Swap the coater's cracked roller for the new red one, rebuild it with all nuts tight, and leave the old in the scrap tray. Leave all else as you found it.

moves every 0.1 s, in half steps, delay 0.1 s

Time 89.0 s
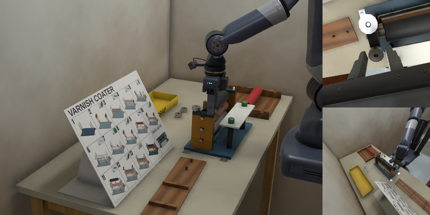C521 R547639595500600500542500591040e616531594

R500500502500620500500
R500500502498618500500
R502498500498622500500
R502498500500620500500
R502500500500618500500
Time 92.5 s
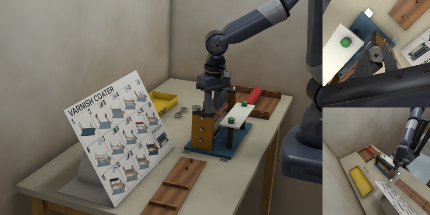C521 R547638595501600500427500432027e616531594

R502498502502380502500
R502498502500380502500
R502498502500380500500
R502498502502380500500
R502498502502378502500
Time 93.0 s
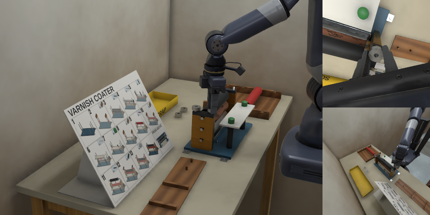C521 R547638595500600500530500405027e616531594

R502498502500380502500
R502498502502382500500
R502498502502380500500
R502498502502378502500
R502498502502380502500
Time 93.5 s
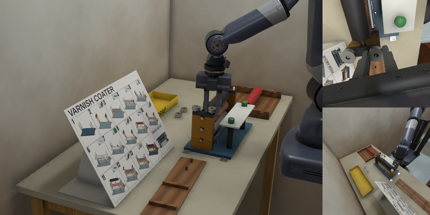C521 R547638595501600500599499486027e616531594

R502498502502382502500
R500498502502380502500
R500498502502380502500
R500498502502388502500
R500498502500430502500
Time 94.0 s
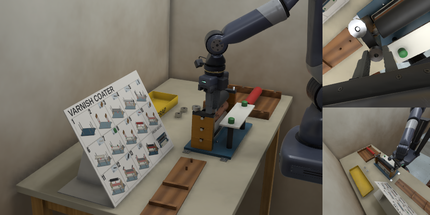C521 R547638595501600500547500589027e616531594

R500498502500474502500
hold
hold
R500498502500500502513
hold
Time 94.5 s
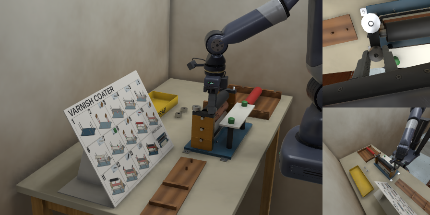C521 R547638595501600500527500596027e616531594

hold
R502500500
R502500500500526500500
R502500500500572500500
R502500500500602500500
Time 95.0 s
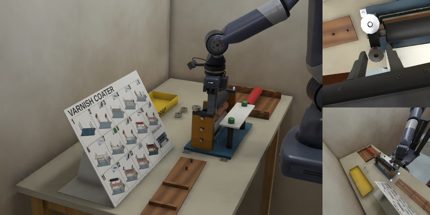C521 R547638595500600500534500594040e616530594

R502498500498612500500
R502498500498616500500
R502500502500614500500
R502500502500614500500
R500498500500612500500
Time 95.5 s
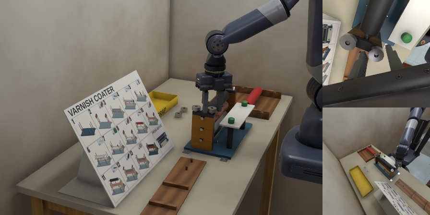C521 R547638595500600500598500520040e616530594

R500498500498614500500
R502500500498616500500
R502500502498616500500
R502498500500616500500
R502498500500614500500
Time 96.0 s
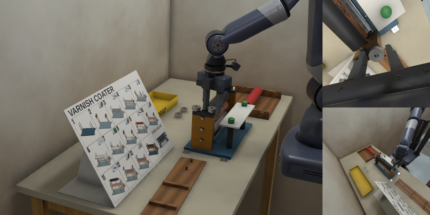C521 R547638595500600500564500423040e616530594

R502500500498614500500
R500500502498612500500
R500500502498616500500
R502498500500616500500
R502498500500616500500
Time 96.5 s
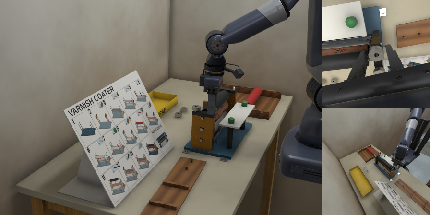C521 R546638595500600500465500406040e616530594

R502500500498614500500
R502500500498614500500
R502500500498614500500
R500498500500614500500
R500498502500590500460
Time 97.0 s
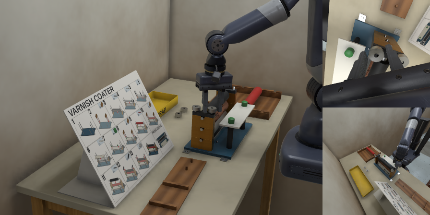C521 R547638595500600500401500487040e616530594

R502498502500544500500
hold
R502500500
R500500500500500500500
hold
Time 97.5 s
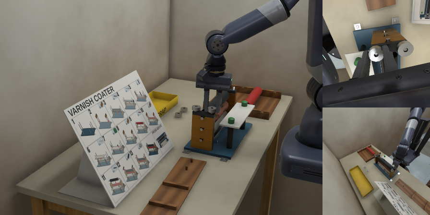C521 R547638595500600500404500527027e616530594

R500500500500474502500
R500500500500430502500
R500498500500398500500
R500498500500386500500
R502498500500386502500
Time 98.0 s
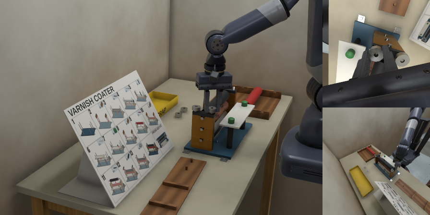C521 R547638595501600500404500472027e616530594

R502498500500388502500
R502498500502388500500
R502498500502386502500
R502496500500384502500
R502496500500386500500
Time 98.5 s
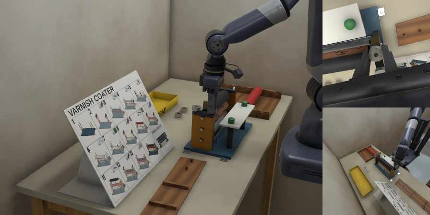C521 R547638595500600500478500403027e616530594

R502496502500386500500
R502496502500386500500
R502496502502386502500
R502496502502388502500
R502496502502388500500
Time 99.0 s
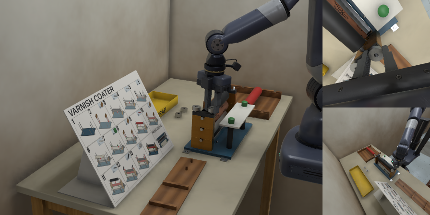C521 R547638595500600500575500433027e616530594

R502494502502386500500
R502494502502386502500
R502494502502384502500
R502494502502384502500
R502496502502386502500
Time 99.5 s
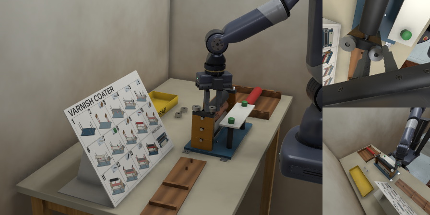C521 R547637595500600500595500532027e616530594

R502498502500410500500
R502498502500458500500
hold
hold
R502480502
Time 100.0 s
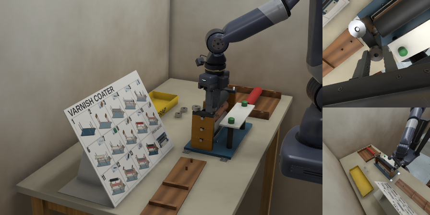C521 R547637595500600500567500575027e617530594

R499460504500506500500
R493454517500530500500
R486456534500560500500
R471470566500582500500
R456486592500594500500
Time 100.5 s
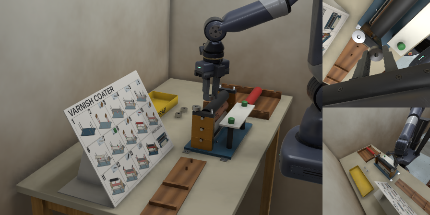C521 R543627602500600500590500543027e619530596

R450498607498598500500
R447498612500596500500
R446498614500596500500
R446500616500598500500
R449508610500598500500
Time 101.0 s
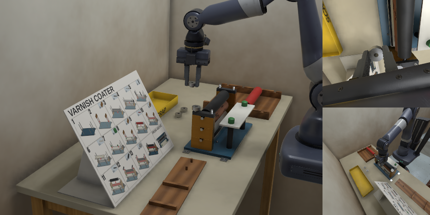C521 R530627629500600499593500462027e606534604

R452518605502598500500
R456546594502600500500
R464574575500596500500
R474598554500596500500
R483612537500596502500
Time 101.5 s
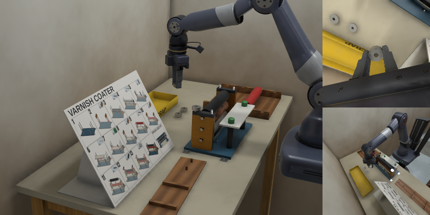C521 R518639654501600500527499404027e589547618

R489620524500600502500
R493616515500598500500
R497596506500586500500
R500576500500572502500
R502556498500542502500
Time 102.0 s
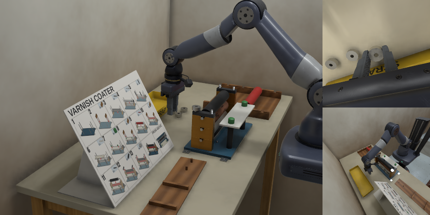C521 R516669659500600500443500418027e577561626

R502540498500514500500
R502520500
R502506500500500500517
hold
hold
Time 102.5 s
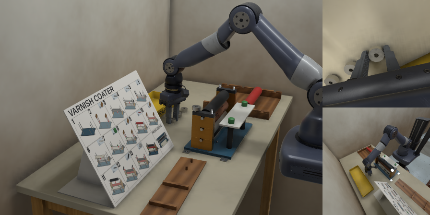C521 R516677659500600500433500425037e574565628

hold
hold
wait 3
R503498496
hold
hold
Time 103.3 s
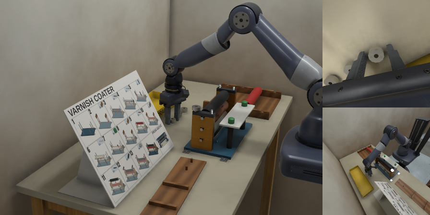C521 R516677659500600500434500425044e574565628

R502498500
hold
R502492500
R502464500
R502432498502502500500
R503402496502512500500
R505382493500526500500
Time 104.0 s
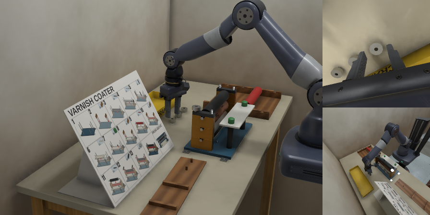C521 R516667659500600500432500426044e577561626

R507370483498546500500
R512368470498564500500
R518378446498574500500
R526398427500576500500
R533432400500580500500
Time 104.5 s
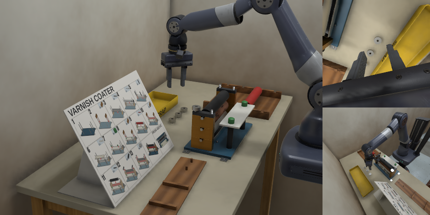C521 R519634650500600500404500470044e589547618

R539464381498582500500
R542488376498580500500
R542496372498580500500
R542502374498576500500
R539508381498570500500
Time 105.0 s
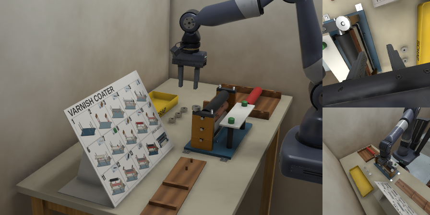C521 R529627618500600501410500543044e604535602

R531524410498554500500
R518540446498536500500
R508542477498518500500
R503538494
R502530502
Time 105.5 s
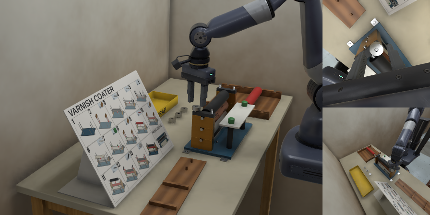C521 R534636600500600500431500573044e607533596

R502526502
R500512500
hold
hold
hold
R502500502500502500500
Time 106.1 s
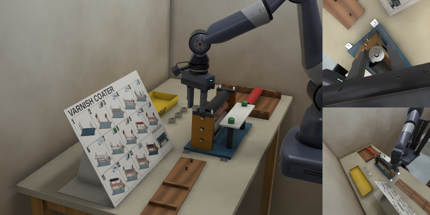C521 R534639600500600500431500572044e605534596

R502500502500502500460
R502500500500500500460
R502498500500500500460
hold
hold
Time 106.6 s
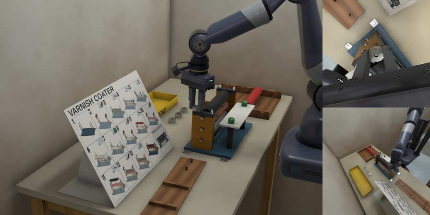C521 R534639600500600500432500573027e605534596

hold
R502498500500492500500
R502498500500452500500
R502498500500408500500
R502498500500388500500
R502498500500382502500
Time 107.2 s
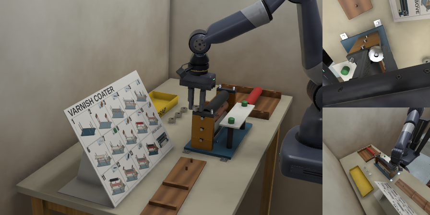C521 R534639600500600500407500536027e605534596

R502498500500382502500
R502498500502386502500
R502498500502386502500
R502498500502384502500
R502498500500384500500
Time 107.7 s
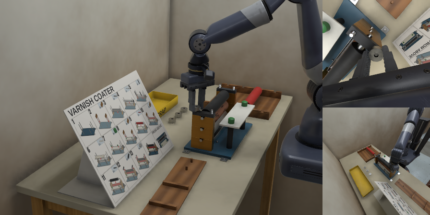C521 R534639600500600500425500434027e605534596

R502498500500384500500
R502498500500384502500
R502498500502382502500
R502498500502384502500
R502498500502386500500
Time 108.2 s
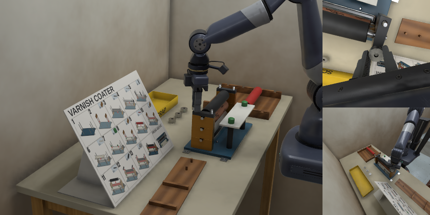C521 R534639600500600500524500403027e605534596

R502498500502384500500
R502498500502386500500
R502498500502384502500
R502498500502384502500
R502498500502386502500
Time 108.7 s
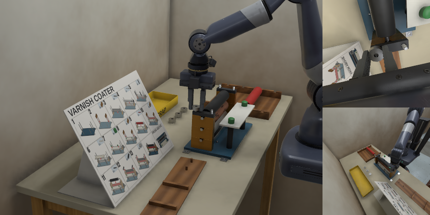C521 R534639600501600500597499476027e605534596

R502498500502386502500
R502498500502384502500
R502498500502382502500
R502498500500384502500
R502498500500394502500
